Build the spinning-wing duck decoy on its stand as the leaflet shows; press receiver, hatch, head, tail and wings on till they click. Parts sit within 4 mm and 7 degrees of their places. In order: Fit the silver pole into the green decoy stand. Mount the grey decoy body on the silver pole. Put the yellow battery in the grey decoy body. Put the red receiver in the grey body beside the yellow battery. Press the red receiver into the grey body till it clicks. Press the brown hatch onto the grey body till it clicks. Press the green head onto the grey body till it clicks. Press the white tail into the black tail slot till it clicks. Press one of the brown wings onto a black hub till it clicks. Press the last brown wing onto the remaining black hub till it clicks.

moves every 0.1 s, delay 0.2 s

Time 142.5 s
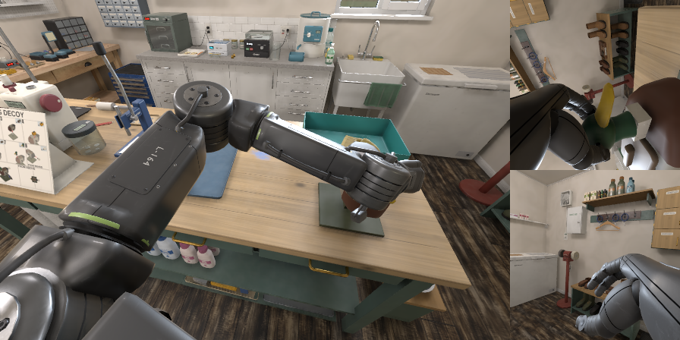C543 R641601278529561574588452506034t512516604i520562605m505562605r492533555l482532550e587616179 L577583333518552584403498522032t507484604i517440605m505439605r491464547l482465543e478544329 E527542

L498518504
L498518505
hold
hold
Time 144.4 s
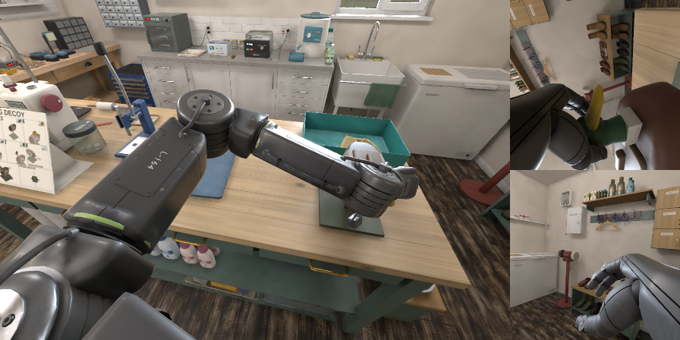C543 R642600278529561574588452506034t512516604i520562605m505562605r492533555l482532550e587616179 L577587333519552583403499523026t506481603i517444604m506441604r492464546l482465543e479547330 E527542

Lt499501500i500499500m500499500
Lt499501499i499499500m500499499
L497491495500500500500t499500499i499499500m500499499
Lt500503499i500496500m500496499r500500501l500501501
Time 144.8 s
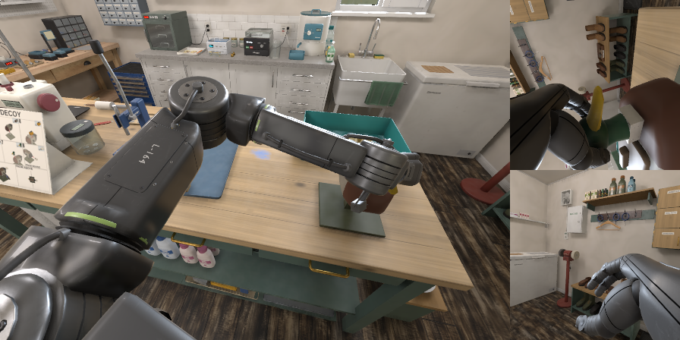C543 R641600277529562573588452506034t512516604i520562605m505562605r492533555l482532550e587615177 L577582335518557580403498523035t507486604i517441605m506438605r492464547l482465543e476541327 E527542

Lt503507500i501488500m500489500r500502503l500500502
Lt505512500i502482499m499486500r500502505l500501503
Lt505508501i502487499m499491500r500501503
Lt503503501i502496500m499498500r500500502l501502504
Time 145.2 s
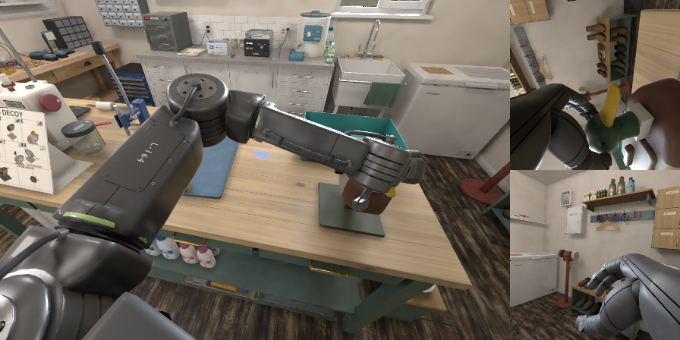C543 R641600278529561574588452506034t512516604i520562605m505562605r492533555l482532550e587616178 L577581335518557580403498523053t509493603i517429605m506427605r492466550l481465545e477541328 E527542

L498499499t502499501r500500502
L497492496l501501503
L496484492i501501500r500500502
L490473490498501495500t500499500r500500502
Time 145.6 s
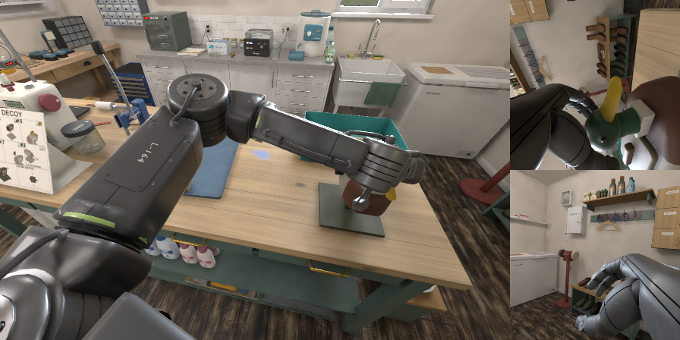C543 R641600277529561574588452506034t512516604i520562605m505562605r492533555l482532550e587615178 L577581335518557580403498523059t512496604i519425605m505425605r492466553l482467549e477541327 E527542

L480465490496502489500l500500501
L460469499493502481500r500500502
L441479510491502475500
L426495519491502474500e403537509
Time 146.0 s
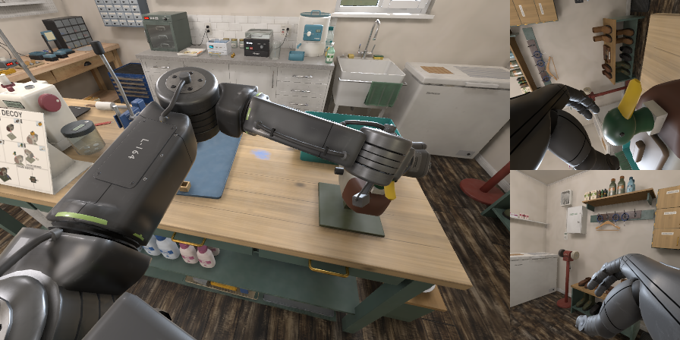C543 R641600278529561574588452506034t512516604i520562605m505562605r492533555l482532550e586616178 L573572333524558578403507524058t513496604i520426605m505425605r492466555l482467550e469539329 E527542

L418507523491501476500
L416516523493499479500
L420520520494498483500
L440516514496498489500
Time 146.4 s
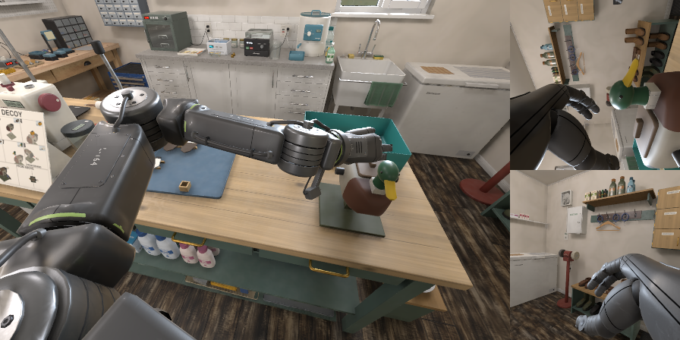C543 R641600277529561574588452506034t512516604i520562605m505562605r492533555l482532550e587615177 L551571339540557572409534524058t513496604i520426605m505425605r492466556l482467550e440551330 E527542

L464511507498498494500
hold
hold
L499501500
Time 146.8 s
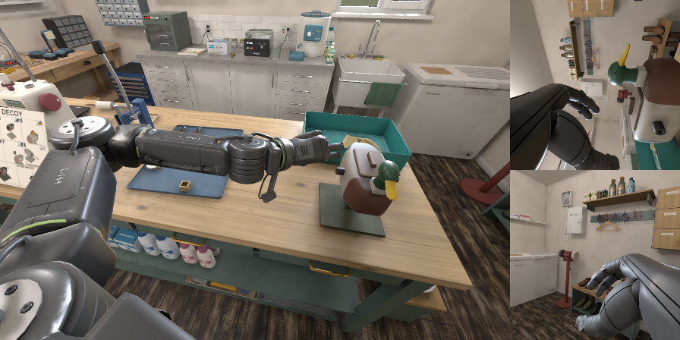C543 R642600278529561574588452506034t512516604i520562605m505562605r492533555l482532550e588615178 L537575342544555571413544521058t513496604i520426605m505425605r492466556l482467550e423558325 E527542

hold
hold
hold
L498499499
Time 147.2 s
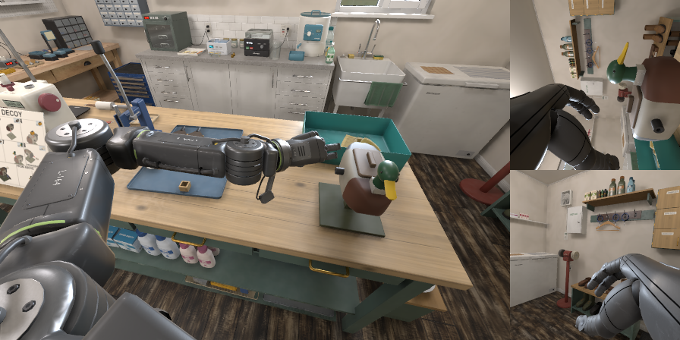C543 R641600278529561574588452506034t512516604i520562605m505562605r492533555l482532550e587615178 L536576342544555571412544520058t513496604i520426605m505425605r492466556l482467550e422558325 E527542

hold
hold
L498500499
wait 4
Lt500502500i499498500m500505499
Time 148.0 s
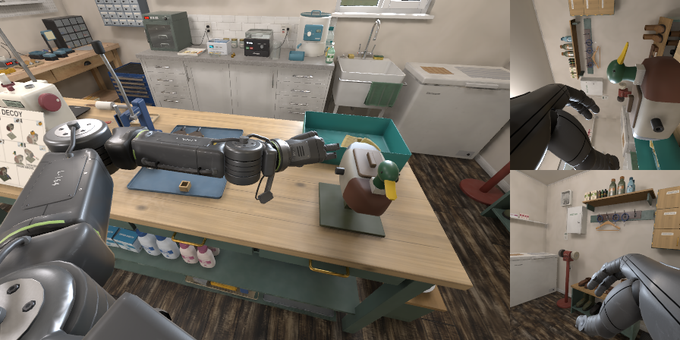C543 R641600278529561574588452506034t512516604i520562605m505562605r492533555l482532550e587615178 L536576342544555571412544520058t513496604i520426605m505425605r492466556l482467550e422558324 E527542

Lt500506501i497493501m499521491
Lt500511500i494488500m499533477
Lt500512499i494489499m500531465
Lt500509498i495493498m501517471
Li498497499m501506483
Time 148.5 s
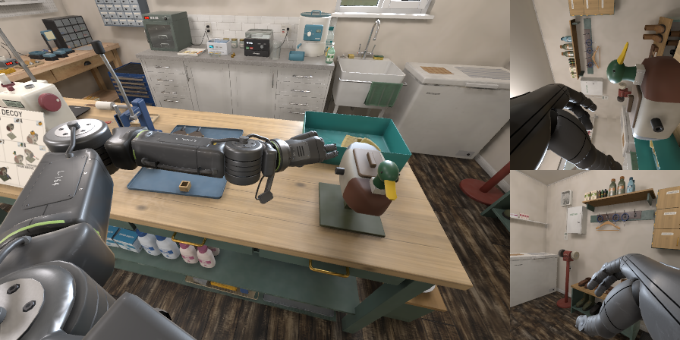C543 R641600278529561574588452506034t512516604i520562605m505562605r492533555l482532550e587615178 L536576342544555571412544520058t512506605i515414605m504458583r492466556l482467550e422558324 E527542

hold
Lm500501495
Lm500500496 B501500500
B508501500
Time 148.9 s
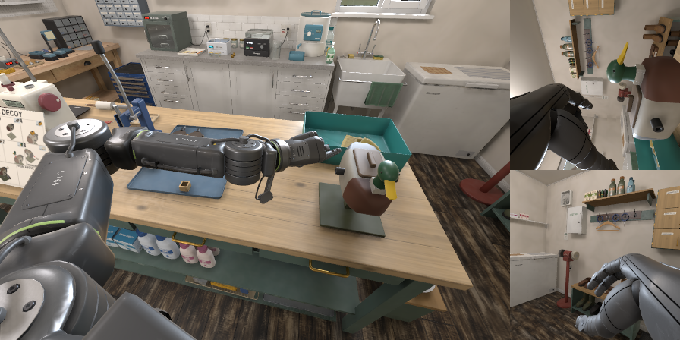C543 R641600278529561574588452506034t512516604i520562605m505562605r492533555l482532550e587615178 L536576342544555571412544520061t512511603i513411604m505464565r492466556l482467550e422558324 E527542

B521504499
B534506499
B542507499
B541507499
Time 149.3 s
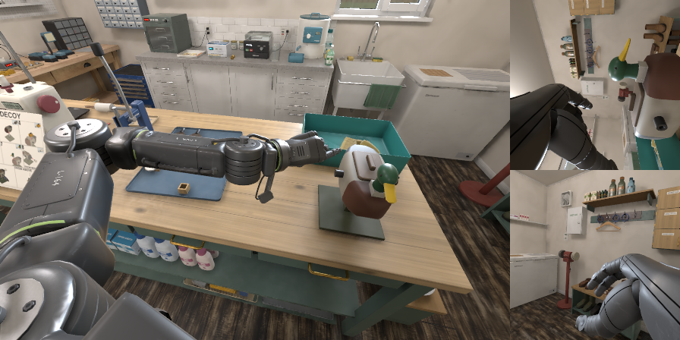C542 R642600278529561574588452505034t512516604i520562605m505562605r492533555l482532550e588616180 L536575343544554571413544521061t512511603i513411604m505464563r492466556l482467550e422559327 E527542

B532505499
B516503499
hold
hold
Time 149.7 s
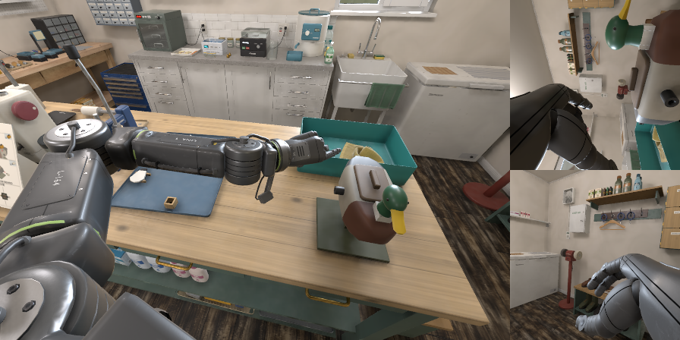C543 R641600276529562573588452506034t512516604i520562605m505562605r492533555l482532550e586615174 L535576341544556571412544520061t512511603i513411604m505464563r492466556l482467550e420558321 E527542

hold
hold
hold
hold
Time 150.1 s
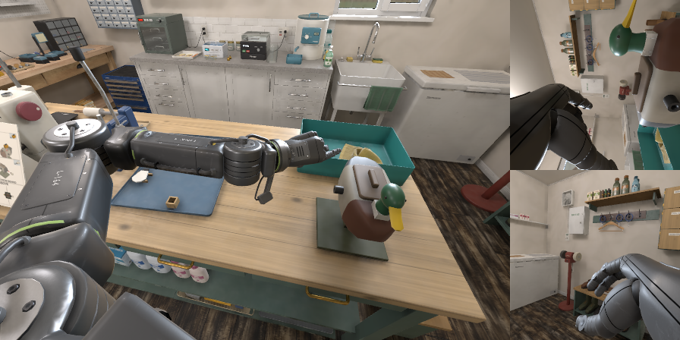C543 R642600278529561574588452506034t512516604i520562605m505562605r492533555l482532550e588616179 L536575343544555571413544520061t512511603i513411604m505464563r492466556l482467550e422559326 E527542

hold
hold
hold
hold
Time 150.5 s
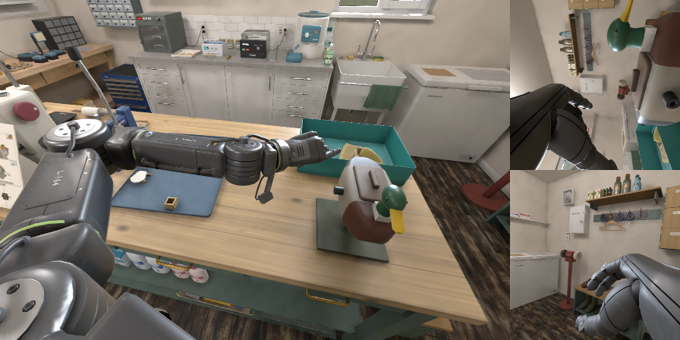C543 R641600277529561574588452506034t512516604i520562605m505562605r492533555l482532550e587615177 L536576342544555571412544520061t512511603i513411604m505464563r492466556l482467550e422558324 E527542

hold
hold
hold
L477506510493492499500t500495501i500501500
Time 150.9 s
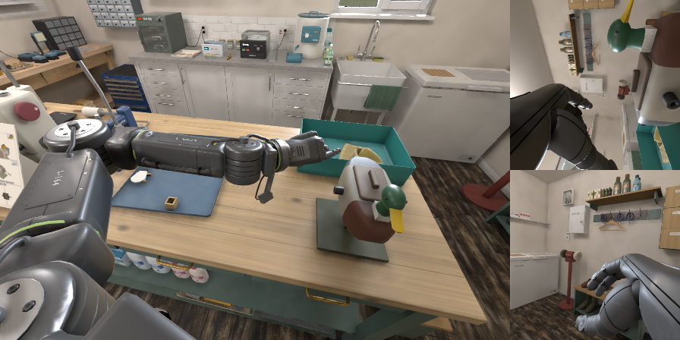C543 R641600278529561573588452506034t512516604i520562605m505562605r492533555l482532550e587616177 L536576343544555571412544520061t512511603i513411604m505464563r492466556l482467550e422558324 E527542

L455513522486484499500t501491500i500506502
L435520532480477498500t500492499i499511497
L427522536478473497500t500493496i500508498
L424524536478471497500t500495495i500505496
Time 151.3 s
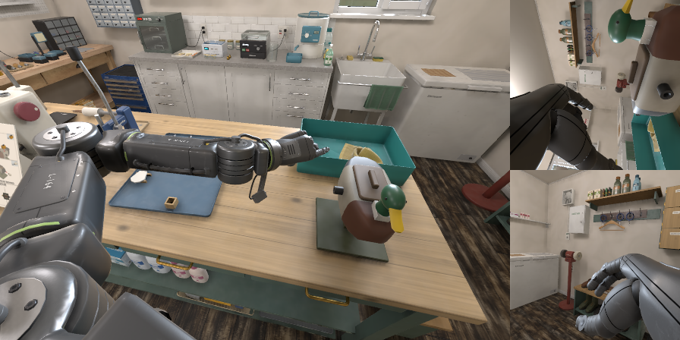C543 R641600278529561574588452506034t512516604i520562605m505562605r492533555l482532550e587615178 L526579348536562570411546505050t513503604i513417605m505464563r492466556l482467550e414559320 E527542

L423523535478470497500t500493499i500504501
L423523534479469496500t501478499i502523498m500500498r500500498l500500498
L422524533480469496500t500495499i500505500m500500499r500501500l501500500
L422524533481468496500t501484496i501516497m500500498r500500498l500500499
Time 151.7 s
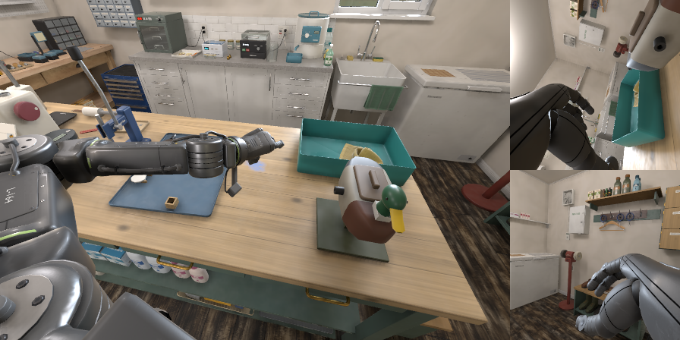C543 R641600278529561574588452506034t512516604i520562605m505562605r492533555l482532550e588615178 L502587359518577561418546467034t513493601i513429603m505463562r492466555l482467550e401559310 E527542

L421524532482467495500t502477491i502523492m500500497r500500498l500500498
L421523530483466495500t503471489i504530488l501500498
L420524529484465495500t499511497i499489495m500500502r500500502l500500501
L419524528485465495500t498521497i497477495m500500502r500500502
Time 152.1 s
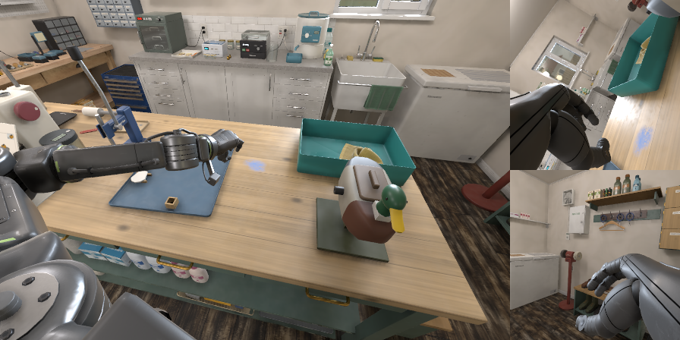C543 R642600278529561574588452506034t512516604i520562605m505562605r492533555l482532550e588615178 L478595369504587548437540433000t515467594i516456596m505463559r492466553l482467548e393558300 E527542

L419525527486464495500t498526501i496473500m500500503
L419525526486464494500t498518504i498483504r500500501l500500501
L419525525487464494500t500511505
L418526525487463494500
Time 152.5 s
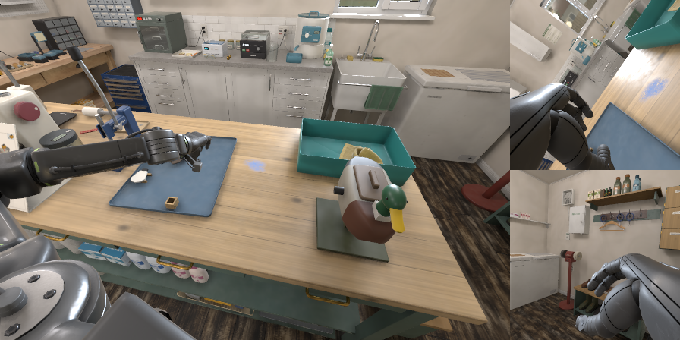C543 R642600278529561574588452506034t512516604i520562605m505562605r492533555l482532550e588616178 L453603377494594533469530410033t513491595i513429595m505464562r492466555l482467550e389557295 E527542

L418527524488462494500
L418528522489461494500t500501500
L419529521490460493500
L420530519491459493500
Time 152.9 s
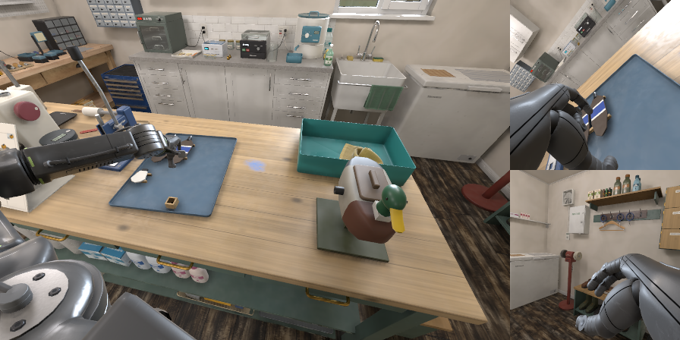C543 R642600278529561574588452506034t512516604i520562605m505562605r492533555l482532550e588616178 L428612384492598517509518402041t513497598i512424599m505464562r492466555l482467550e389557294 E527542

L421530518492459493500
Re500500499 L424531516494458494500e516509523
L428532515495459495500
L436529513497461496500
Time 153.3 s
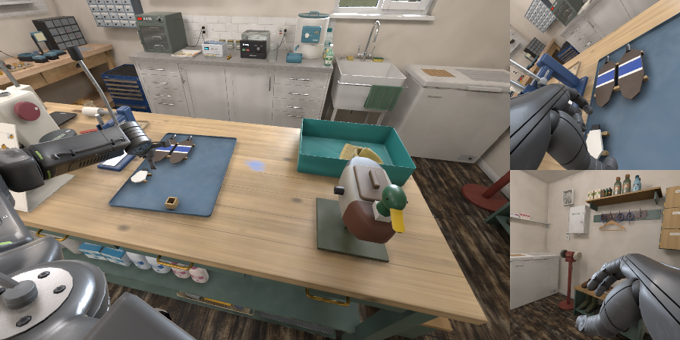C543 R642600278529561574588452506034t512516604i520562605m505562605r492533555l482532550e588615178 L403621390496600504551506414041t513498598i512424599m505464562r492466555l482467550e392559298 E527542

L447525510498467497500
L465517506500477498500
hold
hold
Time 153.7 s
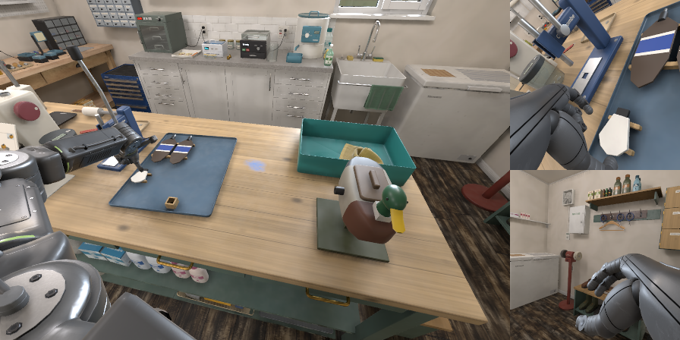C543 R642600278529561573588452506034t512516604i520562605m505562605r492533555l482532550e588615177 L385630393500600500579500438041t513498598i512424599m505464562r492466555l482467550e398562306 E527542

L499500499500498501500
hold
L500499499
hold
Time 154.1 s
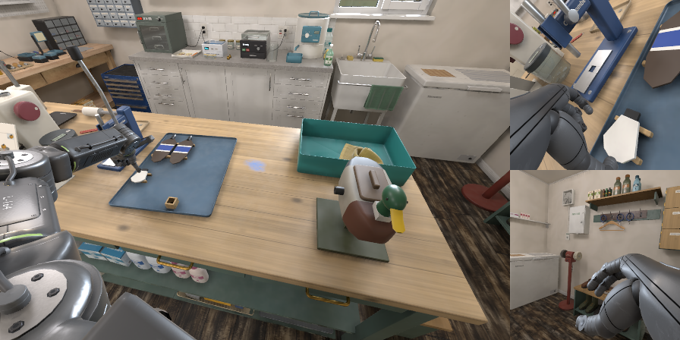C543 R642600278529561574588452506034t512516604i520562605m505562605r492533555l482532550e588615178 L384631393500600500582500442041t513498598i513424599m505464562r492466555l482467550e400563307 E527542

L500501499
L500512499
L500524498500499499500
L500530498
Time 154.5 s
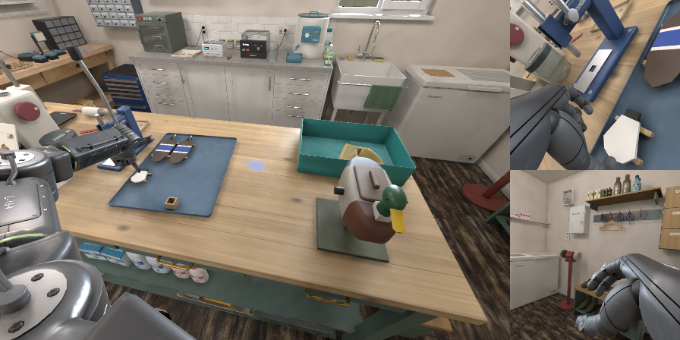C543 R642600278529561574588452506034t512516604i520562605m505562605r492533555l482532550e588615177 L383632394500600500582500442041t513498598i513424599m505464562r492466555l482467550e400563308 E527542

L500529499
L500524499
L501520498
L500513498
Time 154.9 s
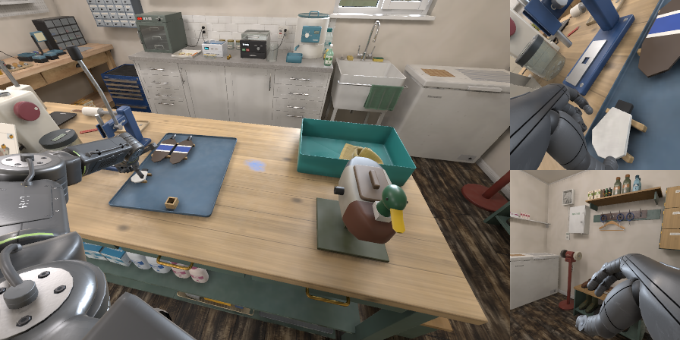C543 R642600278529561573588452506034t512516604i520562605m505562605r492533555l482532550e588615177 L383641393501600499582499443041t513498598i513424599m505464562r492466555l482467550e403567310 E527542

hold
hold
hold
hold
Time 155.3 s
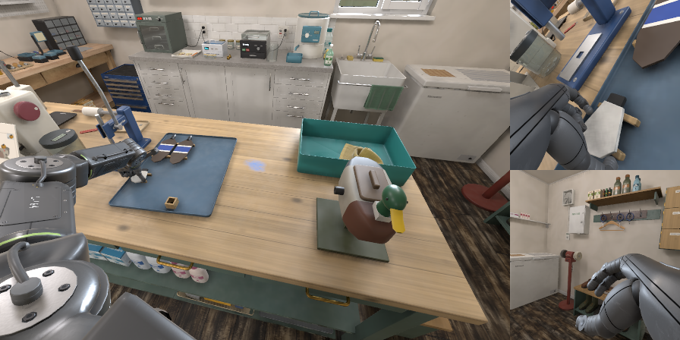C543 R642600278529561573588452506034t512516604i520562605m505562605r492533555l482532550e588615177 L383645393501600500582499443041t513498598i512424599m505464562r492466555l482467550e404569311 E527542

hold
hold
L501498499
L502498499
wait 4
